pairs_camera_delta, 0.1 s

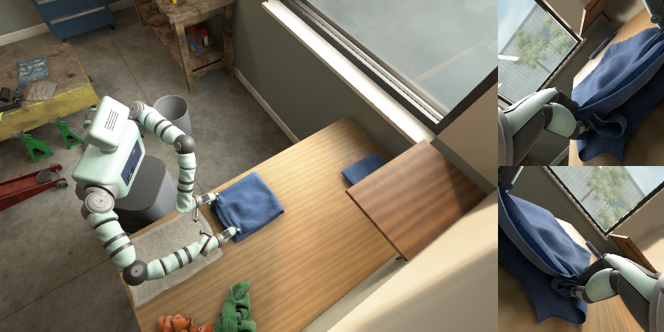R -69 329 1312, 29 28 91, 79 -61 -7, 1, tips 13 32 105, 18 45 106, 3 46 106. L -171 182 1390, 29 27 92, -79 61 7, 0, tips 11 -33 103, 18 -42 105, 1 -44 103. Base. Camera 1342, 3 -48 -88

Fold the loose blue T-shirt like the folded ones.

R: position x=-2 y=+1 z=-1 rotation rx=+0.5 ry=+0.5 rz=-0.3 grip=+44 thumb thumb_x=-1 thumb_y=-27 thumb_z=+0 index index_x=+0 index_y=+28 index_z=+0 middle middle_x=+1 middle_y=+27 middle_z=+0 | L: position x=-2 y=+1 z=-1 rotation rx=+0.2 ry=+0.2 rz=-0.1 grip=+43 thumb thumb_x=+2 thumb_y=+29 thumb_z=+1 index index_x=+0 index_y=-31 index_z=+0 middle middle_x=+1 middle_y=-25 middle_z=+2 | base forward=+0 left=+0 turn_left=+0.0
